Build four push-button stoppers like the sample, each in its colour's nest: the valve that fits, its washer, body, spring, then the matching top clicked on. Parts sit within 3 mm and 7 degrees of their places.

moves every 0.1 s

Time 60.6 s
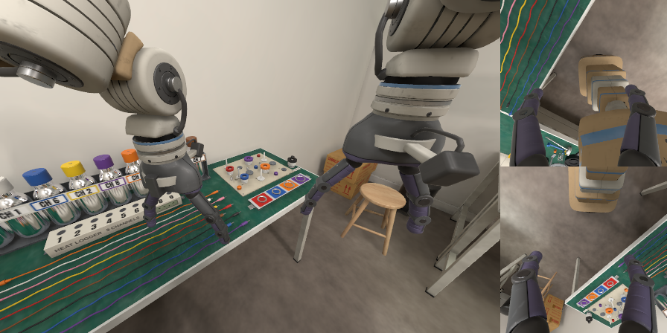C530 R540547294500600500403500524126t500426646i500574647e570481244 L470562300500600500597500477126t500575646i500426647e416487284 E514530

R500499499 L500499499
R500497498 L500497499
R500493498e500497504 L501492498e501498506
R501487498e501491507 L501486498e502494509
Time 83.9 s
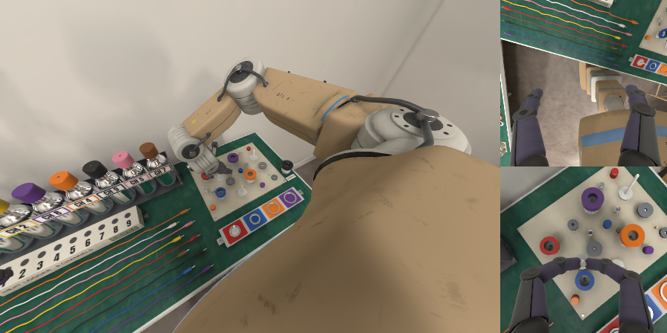C551 R471638353507588547598502483003t500489629i500509630e501544342 L417554240500600500565500576126t500575646i500426647e403484188 E451551

R535499463499520499500e481488485
R534499464499520499500e481488484
R534500464499520499500e481488483
R534499463499520499500e481487482
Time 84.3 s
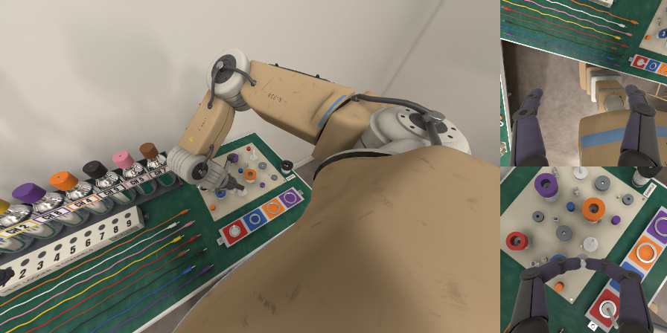C551 R483639340518588543591502459003t500489629i500509630e494538336 L417554240500600500565500576126t500575646i500426647e403485188 E451551

R534499465500519498500e486492485
R534501465500519498500e491503490
R534504464499520499500e492506491
R532510466499520499500e491510489
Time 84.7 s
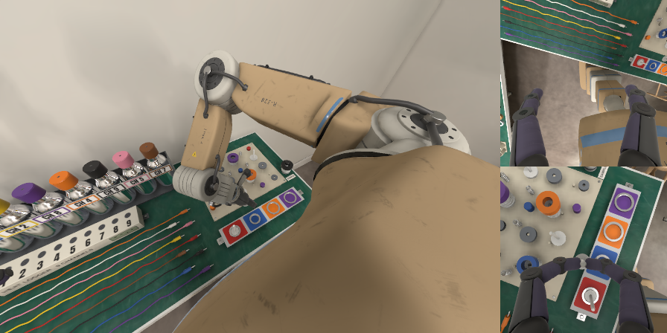C551 R499639323531588535574501433003t500489629i500509630e489538331 L417554240500600500565500576126t500575646i500426647e403485188 E451551

R530518469499519499500
R521524478500519500500
R512526489500518500500
R505520496499512500500e508521505
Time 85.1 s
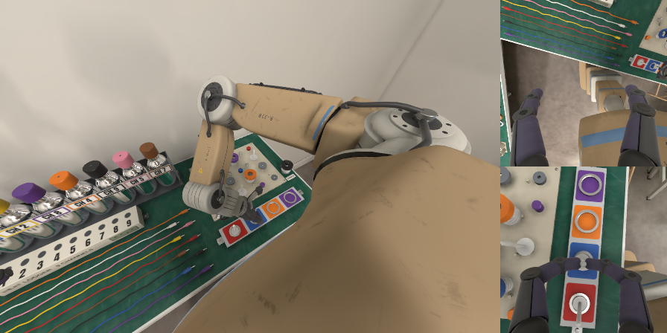C551 R506650315539588526554500416003t500489629i500509630e488547329 L417554241500600500565500576126t500575646i500426647e403485188 E451551

R502512498499506500500
R501505499
hold
hold
hold
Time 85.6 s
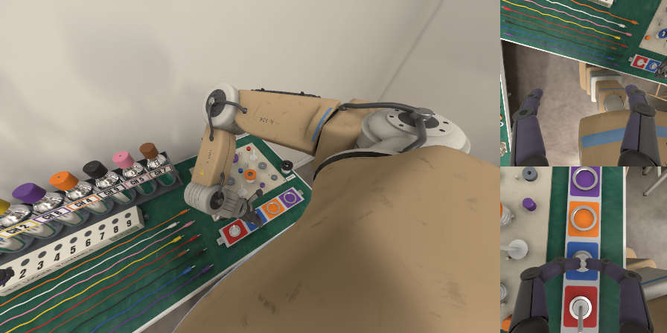C551 R506652315540588524552500415003t500489629i500509630e490551330 L417554240500600500565500576126t500575646i500426647e403485188 E451551

R501502499
R502505498
R502506499
R501504499
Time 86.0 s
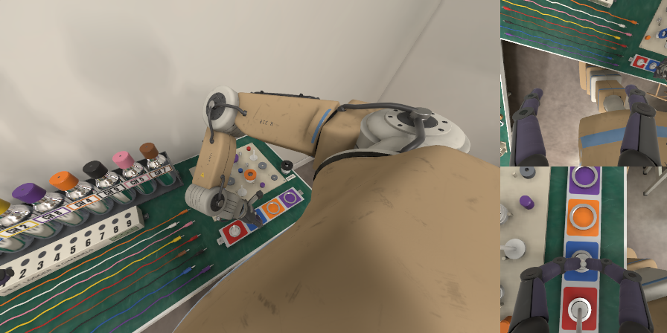C551 R506654315540588524552500415003t500489629i500509630e490552330 L417554240500600500565500576126t500575646i500426647e403485188 E451551

R501502499
hold
hold
hold
R501499500t500503499i500495498
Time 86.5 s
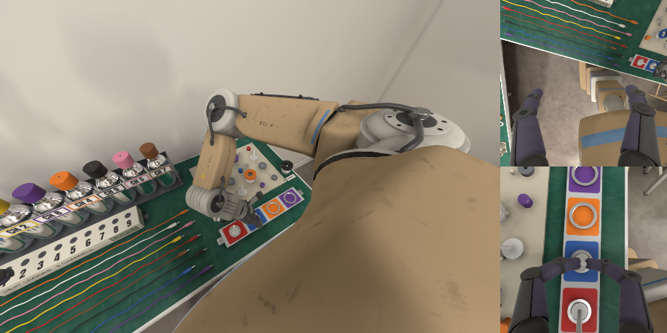C551 R507655315540588524552500415003t500489629i500509630e490553329 L417554240500600500565500576126t500575646i500426647e403485188 E451551

R501500500t500500499i500499500
R501499500t500498500i500502500
R501496500t500496500i500504500
R501487500499499502500t500492501i500509500
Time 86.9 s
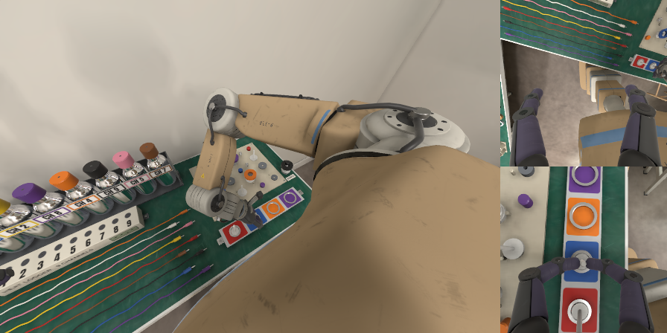C551 R507655315540588524552500415006t500487629i500510630e490553330 L417554240500600500565500576126t500575646i500426647e403485188 E451551

R499477503497497504500t500493500i500508500
R494474516494494506500t500497500
R488477531492492509500i500502500
R484485539490490511500e548479540
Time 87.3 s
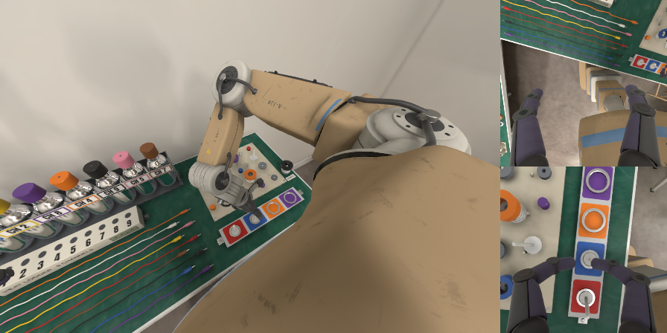C551 R504647320532592521557499418021t500481630i500518630e497541340 L417554241500600500565500576126t500575646i500426647e403485188 E451551

R482493542490489511500e558494539
R482499544490490511500e559502532
R483503543490490512500e554505523
R486508535491489512500e549512516
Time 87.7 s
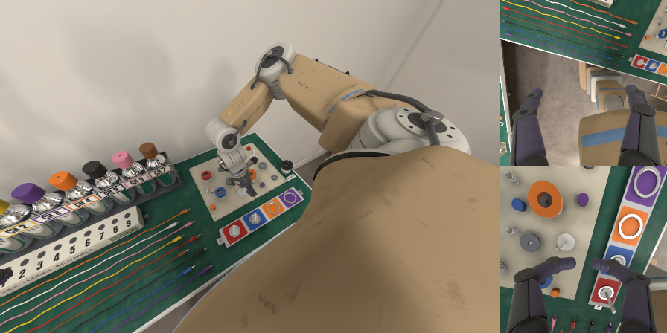C551 R495645339512599508570497429020t500481630i500518630e521540353 L417554240500600500565500576126t500575646i500426647e403485188 E451551

R490511526492490511500e537516509
R495511515494493508500
R498508505497496505500
R499504499
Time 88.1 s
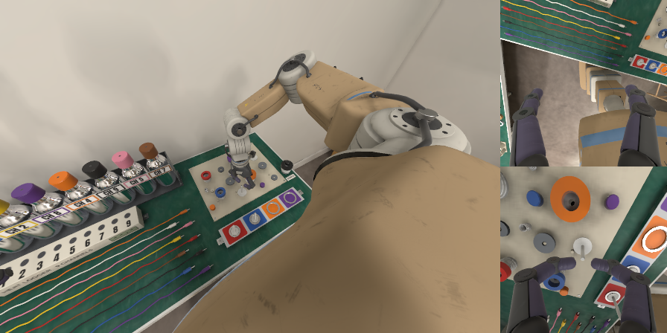C551 R492650346500600500578500437020t500481630i500518630e532545355 L417554240500600500565500576126t500575646i500426647e403485188 E451551

R500502498
hold
hold
hold
hold
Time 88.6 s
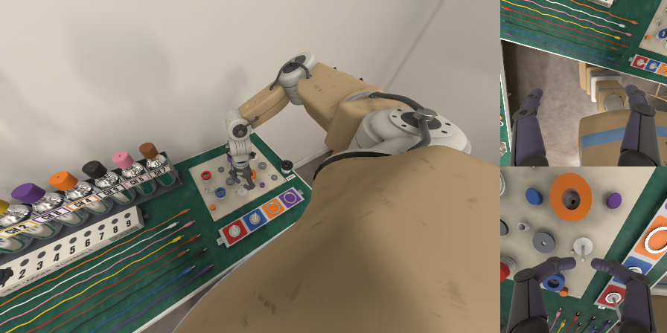C551 R492650346500600500578500437020t500481630i500518630e532545355 L417554240500600500565500576126t500575646i500426647e403485188 E451551

R500508499t500505500i500495500
R500517499
R500515499t500505500i500495500
R500507499t500503500i500495500
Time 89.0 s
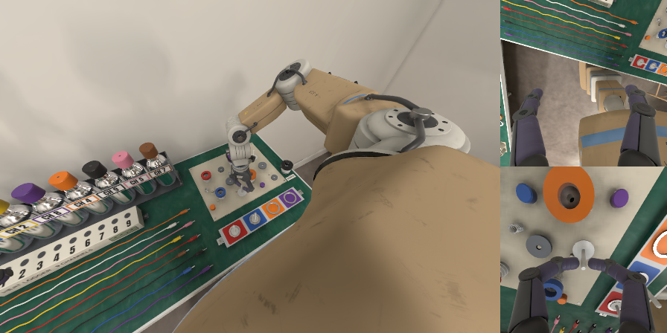C551 R491656346500600500578500437011t500486630i500514631e531549354 L417554240500600500565500576126t500575646i500426647e403485188 E451551

R501502499t500503500i500495500
Rt500503500i500495500
Rt500503500i500495500
Rt500500499i500498498
R500498499t500502498i500494496
